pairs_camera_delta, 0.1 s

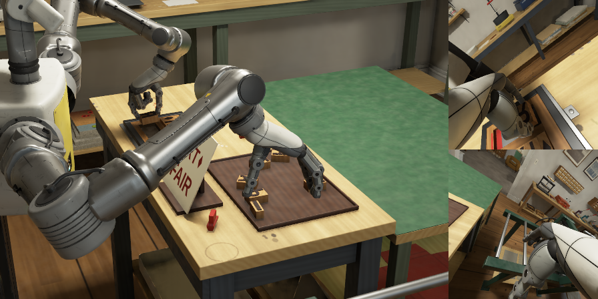R 102 69 1373, 0 90 43, 100 -4 8, 104, tips 9 -10 133, 25 112 135, 7 113 135, -11 113 131. L -231 -111 2225, 8 88 46, 92 -24 30, 29, tips 13 -18 134, 16 -79 135, 7 -49 67, -11 -47 60. Base. Camera 928, 0 -90 -44

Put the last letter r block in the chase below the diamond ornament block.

R: position x=+0 y=+0 z=+0 rotation rx=+0.1 ry=+0.0 rz=+0.0 | L: position x=-1 y=+8 z=+3 rotation rx=-0.2 ry=-0.2 rz=-0.5 grip=-15 thumb thumb_x=+0 thumb_y=-21 thumb_z=-4 index index_x=+3 index_y=+20 index_z=-4 middle middle_x=+0 middle_y=+0 middle_z=+0 ring ring_x=+0 ring_y=+1 ring_z=+0 | base forward=+0 left=+0 turn_left=+0.0
